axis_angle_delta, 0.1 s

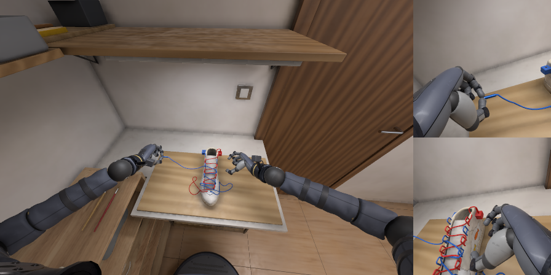R 526 -65 997, 6 81 -59, 100 -9 -3, 37, tips 15 10 118, 16 80 113, 6 44 74, -10 40 66, -21 39 60. L 529 256 1016, 34 -34 -88, -94 -13 -32, 0, tips 17 -37 107, 19 -52 108, 7 -44 68, -10 -42 60, -21 -41 54. Base. Camera 132 7 1560, 71 6 -70, 8 -100 0

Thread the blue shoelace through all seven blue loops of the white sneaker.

right position: 0.0 0.0 0.0; gripper: 2.5; thumb: 0.1 1.1 -1.1; index: 0.1 -0.9 -0.5; middle: 0.0 0.0 0.0; ring: 0.0 0.0 0.0; little: 0.0 0.0 0.0
left position: 0.3 -3.6 -0.2; rotation: 0.66 -0.42 -0.63 3.2; gripper: 0.0; thumb: 0.0 -0.3 -0.1; index: 0.0 0.2 -0.1; middle: 0.0 0.0 -0.1; ring: 0.0 0.0 0.0; little: 0.0 0.0 0.0
base: 0.0 0.0 0.0
